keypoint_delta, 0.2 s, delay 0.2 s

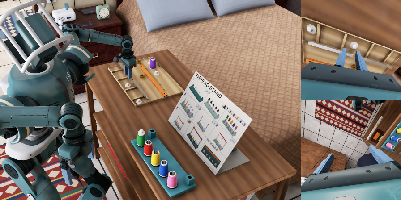R -223 850 782, 0 100 0, 43 0 90, 110. L -130 1128 1748, -1 100 1, -53 -1 85, 28. Base. Camera 1220, 0 60 80, 100 0 0

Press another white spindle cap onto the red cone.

R500500500 L494511514499499502499500502
